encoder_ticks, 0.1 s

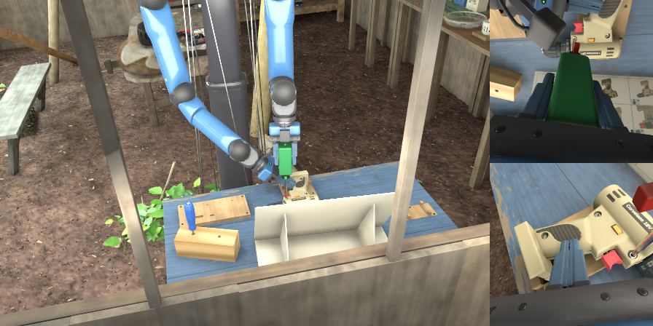R joints -41 8 66 49 -39 114, 400 207 882, 16 78 -61, 98 -21 -1, 0. L joints -5 2 116 0 -106 -1, 474 180 1035, 22 -2 -98, 10 99 0, 46. Torso joints 833. Base. Camera 1677 48 1854, -83 0 -56, 5 100 -7
1578,2136,2800,2608,1603,3343,0,1994,2072,3368,2053,847,2035,46,833,0,0,2048

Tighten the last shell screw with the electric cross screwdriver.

1575,2144,2786,2610,1607,3341,5,1998,2071,3360,2056,854,2020,36,832,0,0,2048
